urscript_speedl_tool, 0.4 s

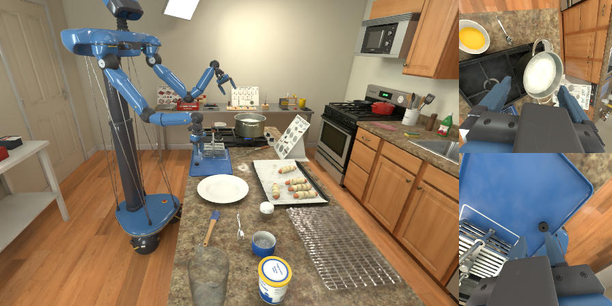R -178 599 1310, 2 100 3, -62 4 -78, 37. L 8 309 1877, 53 85 3, 81 -50 -31, 94. Base. Camera 1601, 1 42 91, 100 -2 0

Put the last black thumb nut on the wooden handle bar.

speedl(in_tool([-0.019, 0.042, 0.058, -0.07, -0.01, -0.49]), a=5) # right
rq_move(155) # right
speedl(in_tool([0.000, 0.000, 0.000, 0.00, 0.00, 0.00]), a=5) # left
rq_move(0) # left
set_base([0.000, 0.000, 0.000])
